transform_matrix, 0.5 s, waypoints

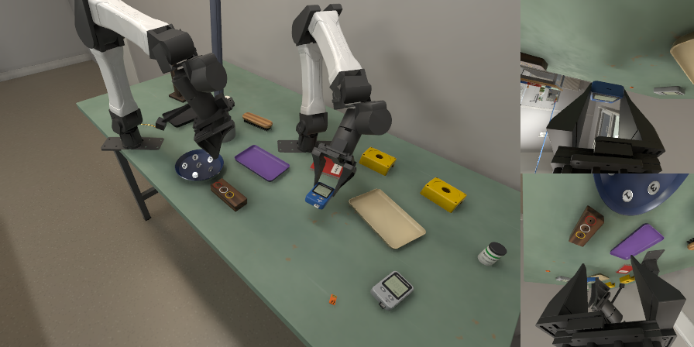R 246 20 936, 0 47 -88, -100 -8 -4, 75. L 329 309 872, 60 -41 -69, 55 84 -2, 49. Camera 814 137 1371, -73 1 -68, -1 100 2
right matrix: 0.088 -0.996 0.000 0.246 -0.880 -0.078 0.469 0.020 -0.467 -0.042 -0.883 0.936; gripper: 0.075
left matrix: -0.585 0.548 0.598 0.329 0.362 0.836 -0.412 0.309 -0.726 -0.025 -0.687 0.872; gripper: 0.049

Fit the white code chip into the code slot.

right matrix: 0.087 -0.996 0.000 0.246 -0.880 -0.076 0.469 0.020 -0.467 -0.041 -0.883 0.936
left matrix: -0.742 0.008 0.670 0.340 -0.009 1.000 -0.023 0.408 -0.670 -0.023 -0.742 0.863; gripper: 0.039
